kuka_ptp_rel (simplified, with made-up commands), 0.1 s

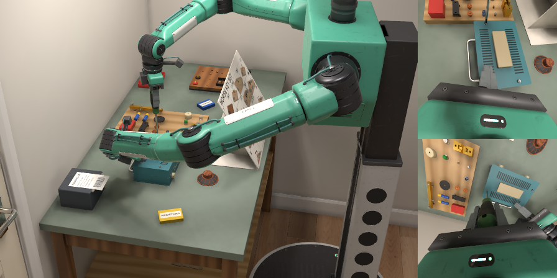R joints 91 28 -101 86 91 -79 36, 646 -119 222, 0 0 -100, -38 92 0, 33. L joints 69 17 -93 49 128 -66 85, 677 23 81, -25 -66 -71, -93 36 -1, 0. Torso joints 760. Base. Camera 278 1639 1245, 8 -83 -55, -100 -10 0

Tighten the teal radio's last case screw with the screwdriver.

R: PTP_REL {A1 0.38, A2 -0.01, A3 -0.61, A4 0.13, A5 0.21, A6 0.47, A7 12.95}
R: GRIP(22.9)
L: GRIP(0.2)
